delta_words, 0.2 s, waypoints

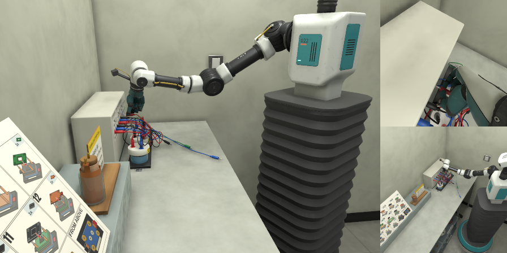R -281 365 1195, -21 91 -36, -12 34 93, 0, tips 18 36 106, 18 56 108, 7 45 62, -11 44 55, -23 43 51. Base. Camera 512, 0 33 95, 100 0 0

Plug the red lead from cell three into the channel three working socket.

R left 7 near 1 tipaway 0t502512493i503488492m500500500r501500499l500500499 B500500500
